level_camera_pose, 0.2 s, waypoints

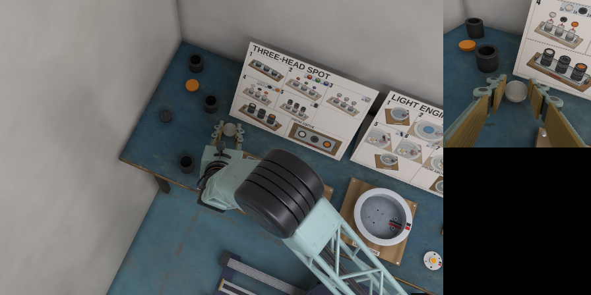R 37 1364 532, 14 58 80, 98 0 -17, 46. Base. Camera 1412, 1 95 32, 100 -1 0
R509841383514558580598500483046 B500500500

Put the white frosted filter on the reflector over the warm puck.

R511832379514558580598500482037
